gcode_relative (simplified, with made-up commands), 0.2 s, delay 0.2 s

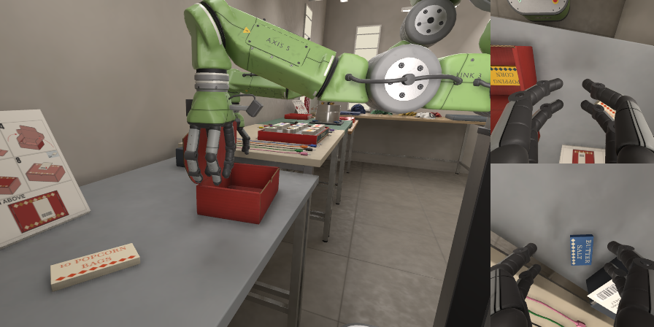R 657 -278 81, 4 -5 -100, 83 55 0, 103, tips 19 -59 147, 18 60 147, -18 59 147, -18 -59 147. L 526 242 151, 0 0 -100, 4 100 0, 27, tips 18 22 147, 18 -22 147, -18 -21 147, -18 22 147. Base. Camera 344 706 300, 24 -94 -25, -97 -25 2

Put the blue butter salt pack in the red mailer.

T1 G91 G1 X0.2 Y-0.9 Z-15.8 A0.0 B0.1 C-0.5 S102.6
T2 G91 G1 X0.0 Y0.0 Z0.0 A0.0 B0.0 C0.0 S27.7
